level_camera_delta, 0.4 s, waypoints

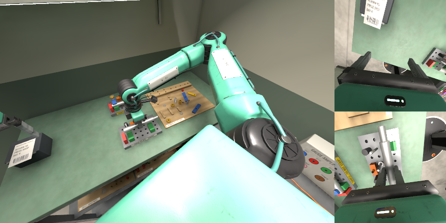R -141 470 333, 0 100 1, 48 0 -88, 23. L -510 347 161, 0 100 0, 77 0 64, 110. Base. Head -40 48. Camera 1440, 0 75 66, 100 0 0

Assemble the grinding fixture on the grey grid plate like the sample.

R498530494500500500477 L501500501500500500500 B500500500
